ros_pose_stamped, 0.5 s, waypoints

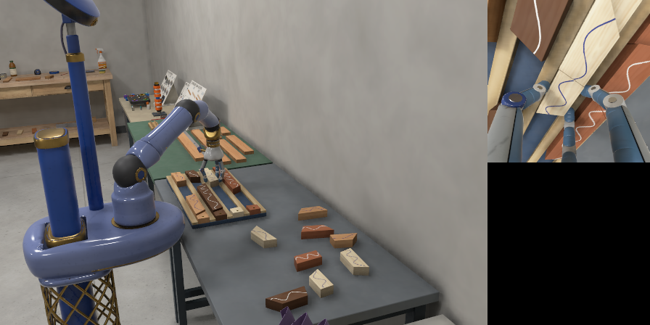R 465 452 49, 1 2 -100, 100 -1 1, 50, tips 0 -42 151, 24 15 150, -23 15 150. Base. Camera -59 -1550 807, 30 90 -32, 95 -32 -3
pose: {position: {x: 0.4650, y: 0.4524, z: 0.0492}, orientation: {x: -0.711, y: -0.703, z: -0.007, w: 0.004}}
gripper: {position: 0.0496}
thumb: {thumb_x: 0.0000, thumb_y: -0.0420, thumb_z: 0.1511}
index: {index_x: 0.0244, index_y: 0.0148, index_z: 0.1503}
middle: {middle_x: -0.0235, middle_y: 0.0150, middle_z: 0.1503}
base: {forward: 0.0000, left: 0.0000, turn_left: 0.000}

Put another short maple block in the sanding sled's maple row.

pose: {position: {x: 0.4631, y: 0.4531, z: 0.0632}, orientation: {x: -0.711, y: -0.703, z: -0.007, w: 0.004}}
gripper: {position: 0.0636}
thumb: {thumb_x: 0.0000, thumb_y: -0.0459, thumb_z: 0.1491}
index: {index_x: 0.0330, index_y: 0.0198, index_z: 0.1484}
middle: {middle_x: -0.0331, middle_y: 0.0201, middle_z: 0.1484}
base: {forward: 0.0000, left: 0.0004, turn_left: 0.000}
